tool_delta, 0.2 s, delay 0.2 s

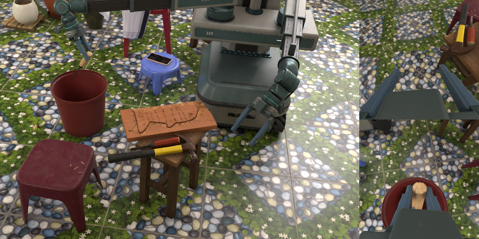R -358 988 1580, 42 89 -16, -37 1 -93, 24. L 271 944 1038, -57 71 -42, -59 0 81, 80. Camera 1424, 3 65 76, 100 -5 0

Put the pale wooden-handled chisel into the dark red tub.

R494500511499500500476 L491500510500500500500
